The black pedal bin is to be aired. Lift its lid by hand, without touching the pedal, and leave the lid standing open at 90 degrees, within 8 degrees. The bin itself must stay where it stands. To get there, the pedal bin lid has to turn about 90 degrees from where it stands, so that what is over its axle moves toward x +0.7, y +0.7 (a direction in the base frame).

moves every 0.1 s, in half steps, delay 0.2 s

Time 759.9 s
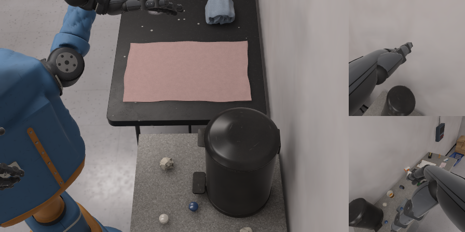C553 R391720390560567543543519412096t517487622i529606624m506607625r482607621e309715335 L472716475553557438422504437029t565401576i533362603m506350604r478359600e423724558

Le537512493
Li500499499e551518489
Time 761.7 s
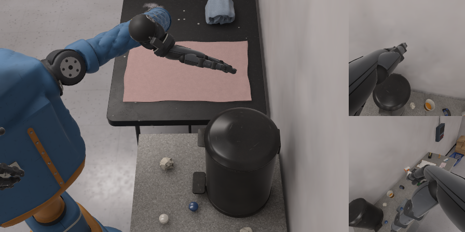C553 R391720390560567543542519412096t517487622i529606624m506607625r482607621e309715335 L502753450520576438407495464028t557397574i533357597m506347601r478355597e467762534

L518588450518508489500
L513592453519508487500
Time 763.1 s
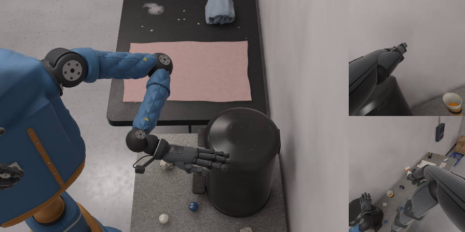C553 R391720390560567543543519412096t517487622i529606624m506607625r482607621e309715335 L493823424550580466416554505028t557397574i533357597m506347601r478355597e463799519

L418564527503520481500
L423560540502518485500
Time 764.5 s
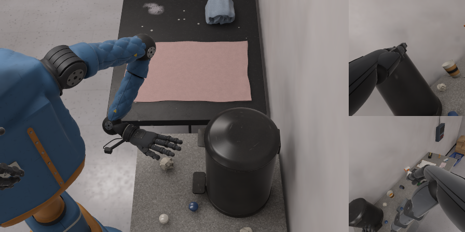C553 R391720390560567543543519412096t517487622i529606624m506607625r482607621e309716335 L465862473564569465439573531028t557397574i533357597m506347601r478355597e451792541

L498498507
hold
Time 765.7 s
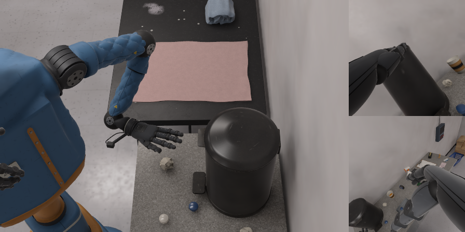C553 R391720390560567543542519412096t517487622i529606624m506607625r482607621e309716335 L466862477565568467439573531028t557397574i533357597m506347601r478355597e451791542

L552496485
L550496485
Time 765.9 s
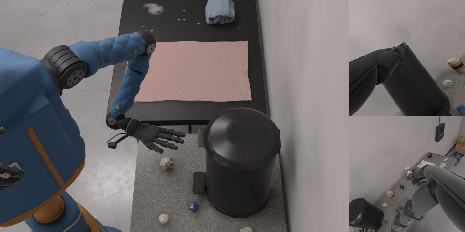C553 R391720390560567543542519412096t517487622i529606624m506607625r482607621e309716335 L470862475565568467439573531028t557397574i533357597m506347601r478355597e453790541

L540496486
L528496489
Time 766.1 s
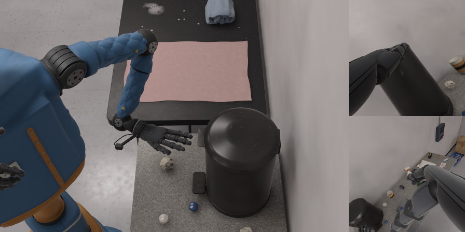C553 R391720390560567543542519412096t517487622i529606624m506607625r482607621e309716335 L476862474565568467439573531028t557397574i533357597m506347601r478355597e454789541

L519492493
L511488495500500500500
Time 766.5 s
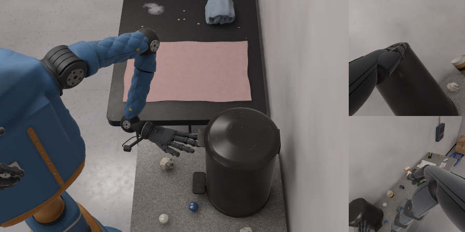C553 R391720390560567543542519412096t517487622i529606624m506607625r482607621e309715335 L482861472565568467439573531028t557397574i533357597m506347601r478355597e455787540

L498462500
L500452500
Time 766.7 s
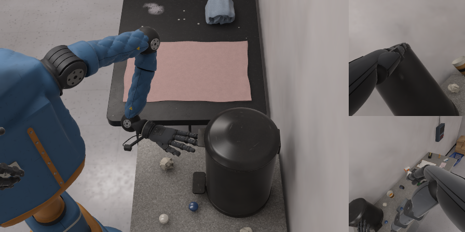C553 R391720390560567543542519412096t517487622i529606624m506607625r482607621e309715335 L482858471565568467439573531028t557397574i533357597m506348602r478355597e456785541

L506438500
L512428499500498498500m500498498
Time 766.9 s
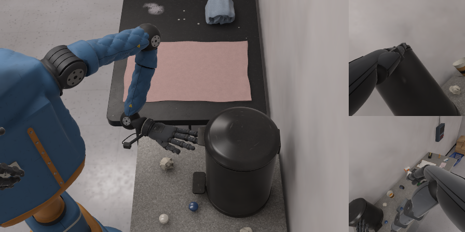C553 R391720390560567543542519412096t517487622i529606624m506607625r482607621e309716335 L482854471565569467439573531028t557397574i533357597m506348603r478355597e457781541

L520420497500494498500
L528416497500494498500
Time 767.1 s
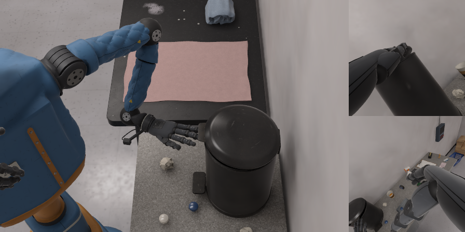C553 R391720390560567543542519412096t517487622i529606624m506607625r482607621e309716335 L484846471565568467439573531028t557397574i533357597m506348603r478355597e459774542

L536414497499494496500m500498498
L543416497499494496500m500498497
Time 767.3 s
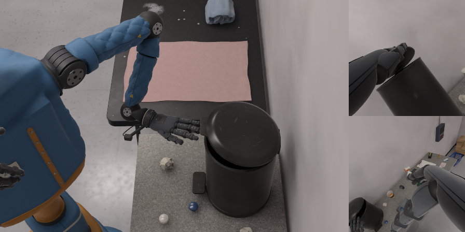C553 R391720390560567543542519412096t517487622i529606624m506607625r482607621e309716335 L487837471566568469438573529028t557397574i533357597m506348603r478355597e461766542

L549420498498494499500
L555424496498492499500m500498497r500501500
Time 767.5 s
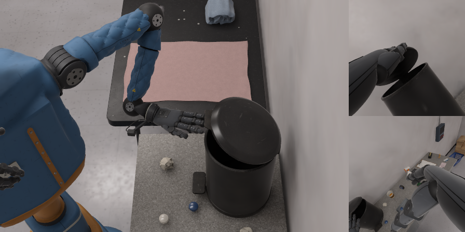C553 R391720390560567543542519412096t517487622i529606624m506607625r482607621e309716335 L492829471568567470439574528028t557397574i533357597m506347602r478355597e461758541

L563430496499492496500
L569436497499494496500e487450505
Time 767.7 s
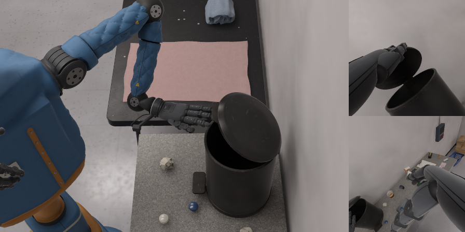C553 R391720390560567543542519412096t517487622i529606624m506607625r482607621e309715335 L498820470569567471438575526029t557397574i533357597m506346600r478356597e461750541

L571442496500494498500r500499499
L574448498498492499500
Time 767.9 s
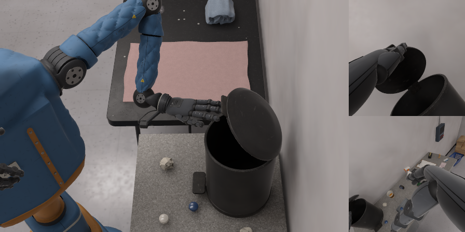C553 R391720390560567543542519412096t517487622i529606624m506607625r482607621e309715335 L506814470570566473439575524029t557397574i533357597m506345598r478357597e460744541

L576454497498492499500
L577458495500492498500
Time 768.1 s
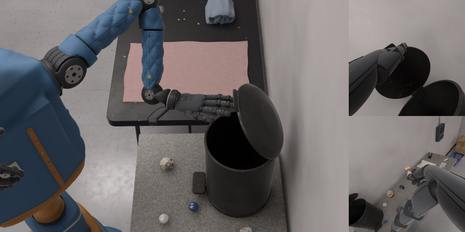C553 R391720390560567543543519412096t517487622i529606624m506607625r482607621e309715335 L514808469572565475439576522030t557397574i533357597m506344597r478356597e459741542

L577464493500494498500m500502503
L573472494498494499500
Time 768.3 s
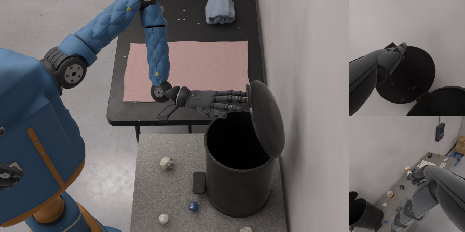C553 R391720390560567543543519412096t517487622i529606624m506607625r482607621e309715335 L523804469573564477439576521030t557397574i533357597m506344598r478356596e459741542

L563480496m500503504
L555486496500496498500m500504505
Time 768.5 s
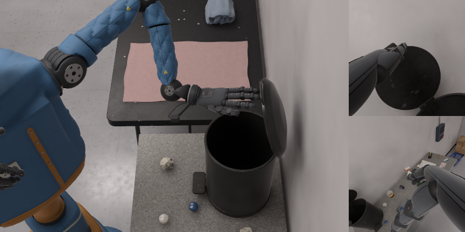C553 R391720390560567543542519412096t517487622i529606624m506607625r482607621e309715335 L532801468574564478439577519030t557397574i533357597m506345598r478356596e459743542

L547490496500496498500
L538492497
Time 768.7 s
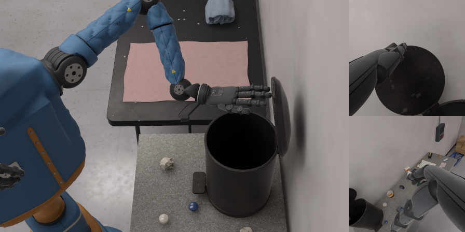C553 R391720390560567543542519412096t517487622i529606624m506607625r482607621e309715335 L538800467574564479439577518029t557397574i533357597m506346601r478356596e460745541

L527494499500498500500
L518494499500498498500m500499499
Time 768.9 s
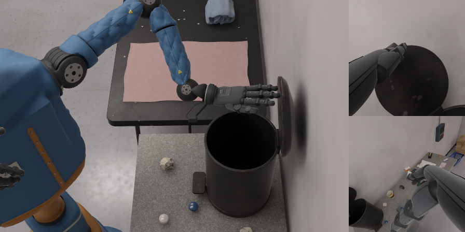C553 R391720390560567543542519412096t517487622i529606624m506607625r482607621e309715335 L543799467574564479439577517028t557397574i533357597m506348603r478356596e461748541

L506496499500498498500
hold
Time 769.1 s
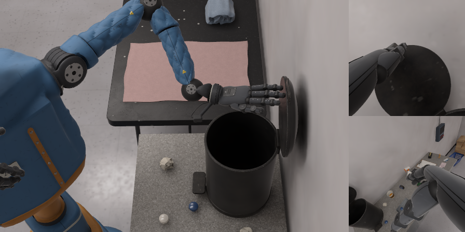C553 R391720390560567543542519412096t517487622i529606624m506607625r482607621e309715335 L546799467575563480439577517028t557397574i533357597m506348603r478356596e461750541

L496496499m500500499
L496496501
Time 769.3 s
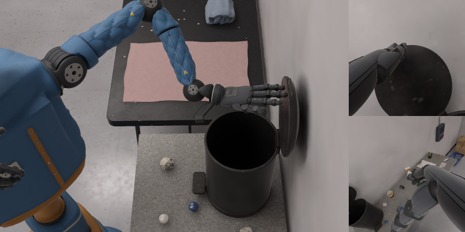C553 R391720390560567543542519412096t517487622i529606624m506607625r482607621e309715335 L546799467575563480439578516028t557397574i533357597m506347602r478356596e462751541

L496496501
hold
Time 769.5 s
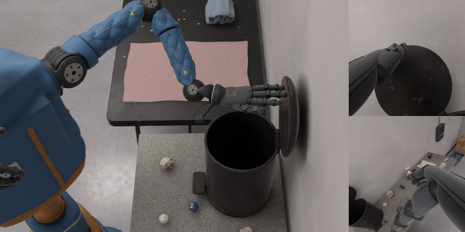C553 R391720390560567543542519412096t517487622i529606624m506607625r482607621e309715335 L546799467575563480439578516028t557397574i533357597m506348602r478356596e462751541

hold
L494496500
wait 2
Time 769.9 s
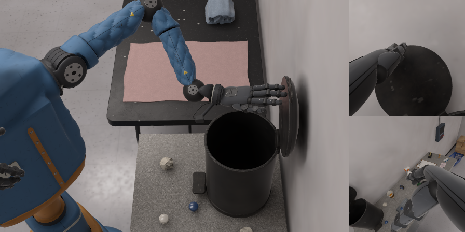C553 R391720390560567543542519412096t517487622i529606624m506607625r482607621e309715335 L546799467575563480439578516028t557397574i533357597m506348601r478356596e462751541

hold
L472496505
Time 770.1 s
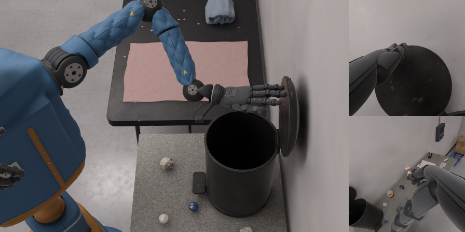C553 R391720390560567543542519412096t517487622i529606624m506607625r482607621e309715335 L546799467575563480439578516028t557397574i533357597m506348601r478356596e462751541

L445496510
L417496513
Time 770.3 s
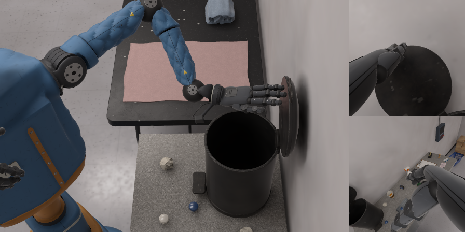C553 R392720390560567543542519412096t517487622i529606624m506607625r482607621e309715335 L544799467575563480439578516028t557397574i533357597m506348601r478356597e461749541

L399496515
L391496517
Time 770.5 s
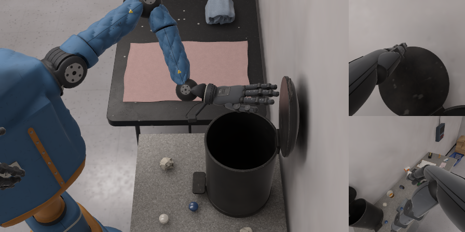C553 R391720390560567543543519412096t517487622i529606624m506607625r482607621e309715335 L536799469575563480439578516028t557397574i533357597m506347601r478356597e459744542

L393496517
L406498513e491464498
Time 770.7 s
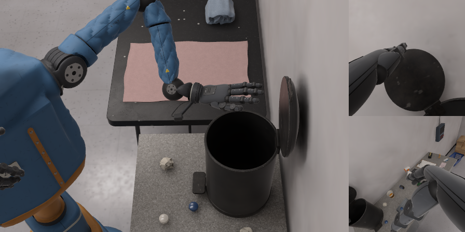C553 R391720390560567543543519412096t517487622i529606624m506607625r482607621e309715335 L524799470575563480439578516028t557397574i533357597m506347601r478356597e457738542

L426498510
L456498507
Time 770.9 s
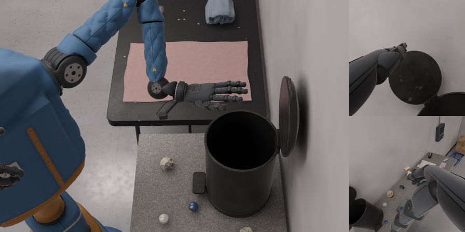C553 R391720390560567543543519412096t517487622i529606624m506607625r482607621e309715335 L514798472575563480439578516028t557397574i533357597m506347601r478356597e456735542

hold
hold
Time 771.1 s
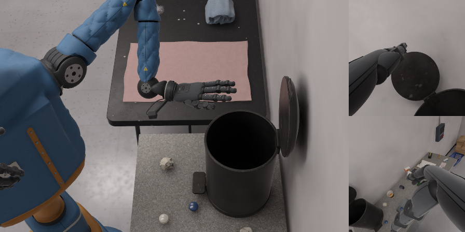C553 R391720390560567543543519412096t517487622i529606624m506607625r482607621e309715335 L509798473575563480439578516028t557397574i533357597m506347601r478356597e456733542

hold
hold
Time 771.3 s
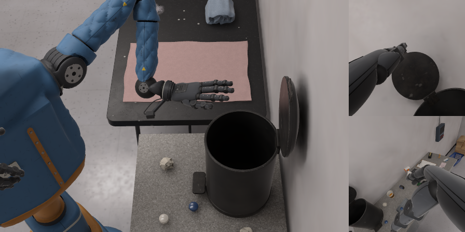C553 R391720390560567543543519412096t517487622i529606624m506607625r482607621e309715335 L509799473575563480439578516028t557397574i533357597m506347601r478356597e456733542

hold
hold
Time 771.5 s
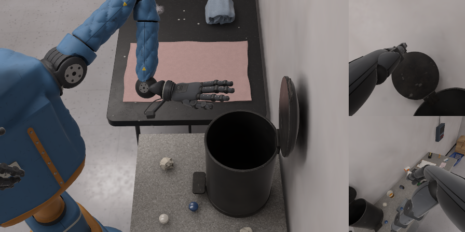C553 R391720390560567543543519412096t517487622i529606624m506607625r482607621e309715335 L509799473575563480439578516028t557397574i533357597m506347601r478356597e456733542

hold
hold
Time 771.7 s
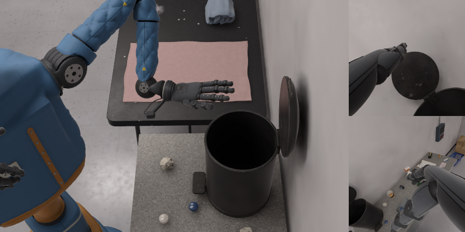C553 R391720390560567543543519412096t517487622i529606624m506607625r482607621e309715335 L509799473575563480439578516028t557397574i533357597m506347601r478356597e456733542

hold
hold
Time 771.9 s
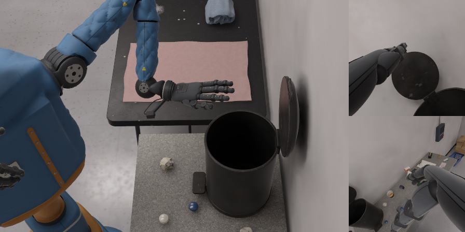C553 R391720390560567543543519412096t517487622i529606624m506607625r482607621e309715335 L509799473575563480439578516028t557397574i533357597m506347601r478356597e456733542

hold
hold
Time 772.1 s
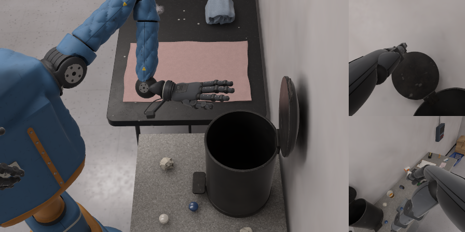C553 R391720390560567543543519412096t517487622i529606624m506607625r482607621e309715335 L509799473575563480439578516028t557397574i533357597m506347601r478356597e456733542

done
